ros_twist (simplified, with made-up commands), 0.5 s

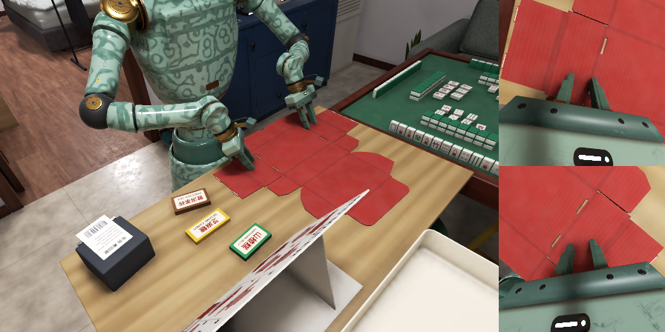R 496 -134 798, 31 35 -88, 75 -67 0, 30. L 489 163 798, 47 2 -88, 4 -100 0, 30. Base. Camera 1079 -636 1442, -58 49 -65, 68 73 -5

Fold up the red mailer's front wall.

right_twist: {linear: {x: 0.004, y: -0.017, z: 0.002}, angular: {x: 0.01, y: 0.00, z: 0.08}}
right_gripper: {position: 0.030}
left_twist: {linear: {x: -0.021, y: -0.015, z: 0.000}, angular: {x: 0.00, y: 0.00, z: 0.09}}
left_gripper: {position: 0.030}
cmd_vel: {linear: {x: 0.000, y: 0.000}, angular: {z: 0.000}}
